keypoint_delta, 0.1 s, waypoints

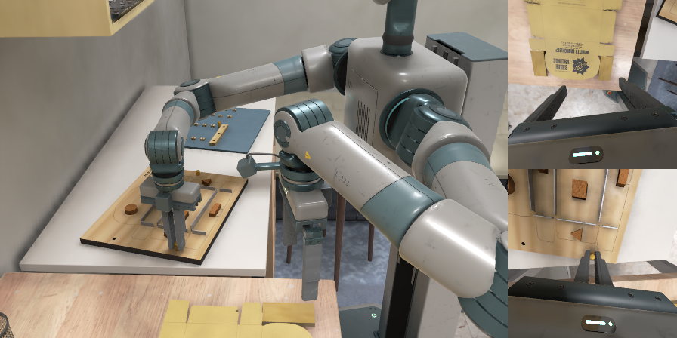R -203 722 906, -1 100 0, 96 1 -28, 12. L 64 554 632, 0 100 0, -16 0 99, 128. Base. Camera 761, -1 50 87, 100 3 0

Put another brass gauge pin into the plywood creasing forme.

R499515500514500497491499503 L499500501500501499500500499 B499500500
